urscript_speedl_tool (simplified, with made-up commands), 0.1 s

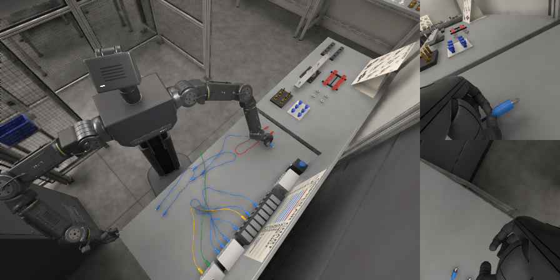R -413 1024 28, 85 36 40, -17 89 -43, 10, tips 14 24 91, 14 55 91, 5 37 62, -8 34 55, -18 34 49. L 427 1149 572, 25 93 -26, -73 0 -69, 0, tips 15 -32 89, 16 -45 90, 5 -36 55, -8 -34 50, -18 -33 45. Base. Camera 1160, 2 89 46, 100 -2 0

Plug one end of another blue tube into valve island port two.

right: speedl(in_tool([0.000, 0.000, 0.000, 0.00, 0.00, 0.00]), a=5)
right: rq_move(223)
right: set_thumb([0.000, 0.000, 0.000])
right: set_index([0.000, 0.000, 0.000])
right: set_middle([0.000, 0.000, 0.000])
right: set_ring([0.000, 0.000, 0.000])
right: set_little([0.000, 0.000, 0.000])
left: speedl(in_tool([0.056, 0.000, -0.148, 0.00, 0.00, 0.00]), a=5)
left: rq_move(255)
left: set_thumb([0.000, 0.000, 0.000])
left: set_index([0.000, 0.000, 0.000])
left: set_middle([0.000, -0.010, 0.004])
left: set_ring([0.000, 0.000, 0.000])
left: set_little([-0.003, -0.010, 0.005])
set_base([0.000, 0.000, 0.00])
